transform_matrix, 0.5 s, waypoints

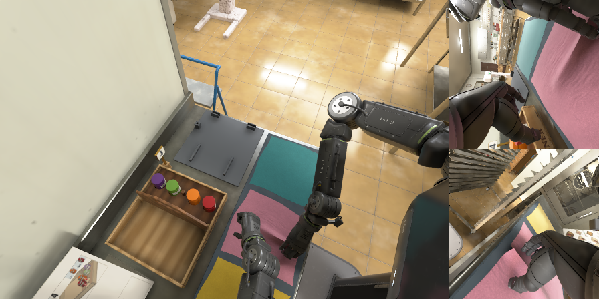R 291 20 21, 23 3 -97, -10 100 0, 51, tips 13 8 104, 17 71 105, 3 72 105, -10 71 102, -22 71 92. L 464 64 92, 58 4 -82, -9 100 -2, 37, tips 13 -6 105, 12 -73 105, 5 -37 62, -8 -34 56, -18 -33 50. Base. Camera 391 239 857, 29 -44 -85, -86 -51 -3
right matrix: -0.968 -0.099 0.229 0.291 -0.096 0.995 0.026 0.020 -0.231 0.003 -0.973 0.021; gripper: 0.051; thumb: 0.013 0.008 0.104; index: 0.017 0.071 0.105; middle: 0.003 0.072 0.105; ring: -0.010 0.071 0.102; little: -0.022 0.071 0.092
left matrix: -0.812 -0.089 0.577 0.464 -0.084 0.996 0.035 0.064 -0.578 -0.020 -0.816 0.092; gripper: 0.037; thumb: 0.013 -0.006 0.105; index: 0.012 -0.073 0.105; middle: 0.005 -0.037 0.062; ring: -0.008 -0.034 0.056; little: -0.018 -0.033 0.050
base: 0.000 0.000 0.000

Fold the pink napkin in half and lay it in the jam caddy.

right matrix: -0.902 -0.098 0.419 0.288 -0.089 0.995 0.042 0.021 -0.421 0.000 -0.907 0.022; gripper: 0.052; thumb: 0.013 0.007 0.105; middle: 0.003 0.071 0.105; ring: -0.010 0.072 0.102; little: -0.023 0.074 0.092
left matrix: -0.812 -0.089 0.577 0.464 -0.084 0.996 0.036 0.065 -0.577 -0.019 -0.816 0.092; little: -0.018 -0.032 0.050
